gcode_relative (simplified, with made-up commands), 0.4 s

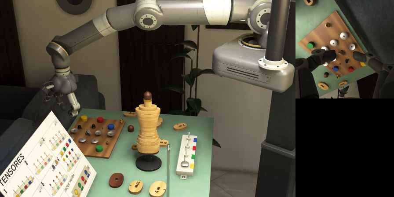R 707 366 149, 0 0 -100, 98 -17 0, 36, tips 0 -31 158, 30 124 157, 0 29 160, -30 124 157. Base. Camera -520 1336 981, 56 -69 -45, -78 -63 -1

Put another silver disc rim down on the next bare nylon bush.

G91 G1 X0.5 Y0.6 Z-40.7 A0.0 B0.0 C0.0 S36.0
